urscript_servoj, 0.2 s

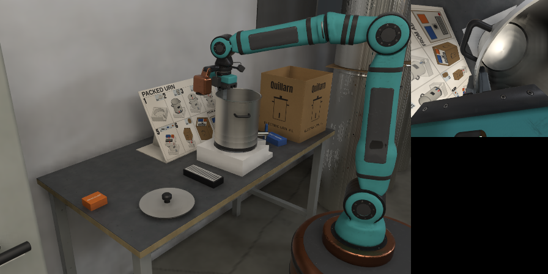R joints -12 -2 105 -1 76 -67, 624 118 216, 3 -1 -100, -98 18 -3, 3. Base. Camera -159 1285 646, 55 -74 -38, -80 -59 0
servoj([-0.2133, -0.0430, 1.8301, -0.0178, 1.3209, -1.1752])
rq_move(247)
set_base([0.000, 0.000, 0.0000])

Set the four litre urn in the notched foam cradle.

servoj([-0.2118, -0.0375, 1.8255, -0.0093, 1.3472, -1.1794])
rq_move(254)
